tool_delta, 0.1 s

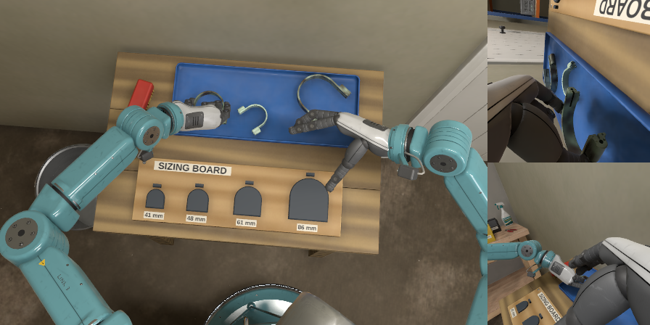R 115 959 227, -72 57 -39, -51 -5 86, 96, tips 15 -12 123, 21 106 124, 4 106 125. L -88 1177 399, 7 77 64, -99 0 12, 39, tips 15 -11 124, 15 -86 126, 6 -44 63. Base. Camera 1221, -1 98 22, 100 1 0

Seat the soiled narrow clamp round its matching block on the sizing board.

Rt500500500i500500500 L503494487500500500485t501478497i502522498m500500499 B500500500
